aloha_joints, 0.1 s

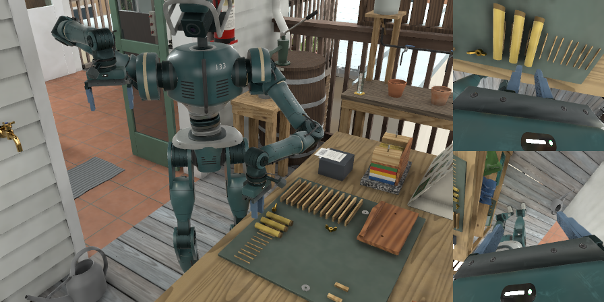R joints -10 128 33 112 -49 92 -143, 351 -300 444, 0 0 -100, 0 -100 0, 110. L joints 48 30 -59 94 -127 97 101, 467 153 77, 3 2 -100, 77 -64 1, 27. Torso joints 483. Base. Camera 1578 -11 920, -88 5 -47, 7 100 -3
[0.833, 0.530, -1.038, 1.635, -2.224, 1.693, 1.763, 0.25, -0.178, 2.230, 0.569, 1.950, -0.849, 1.597, -2.499, 1.00, 0.483, 0.000, 0.000, 0.000]

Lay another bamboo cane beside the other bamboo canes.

[0.808, 0.526, -1.053, 1.602, -2.248, 1.646, 1.748, 0.25, -0.179, 2.231, 0.569, 1.950, -0.849, 1.597, -2.499, 1.00, 0.483, 0.000, 0.000, 0.000]
